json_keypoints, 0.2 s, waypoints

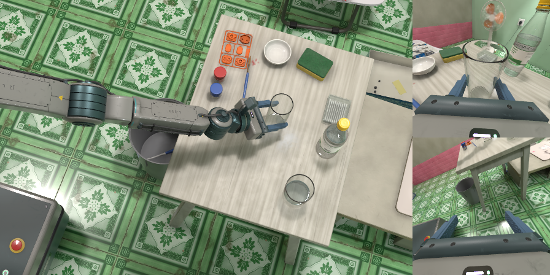R 701 -62 539, -6 83 -55, 97 -9 -24, 110. L 844 592 591, 73 55 -40, 60 -80 0, 61. Camera 782 -108 2194, -7 33 -94, 95 30 4
{"right": {"points": [708.3, -161.7, 604.4, 637.9, -56.0, 554.4, 763.5, -67.2, 522.8]}, "left": {"points": [756.0, 526.2, 638.5, 868.4, 559.4, 590.5, 819.8, 624.7, 590.7]}}

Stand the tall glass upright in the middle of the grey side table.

{"right": {"points": [708.4, -161.2, 604.4, 638.1, -55.5, 554.4, 763.7, -66.7, 522.9]}, "left": {"points": [755.6, 526.2, 636.5, 877.1, 546.8, 587.9, 810.0, 636.9, 588.2]}}
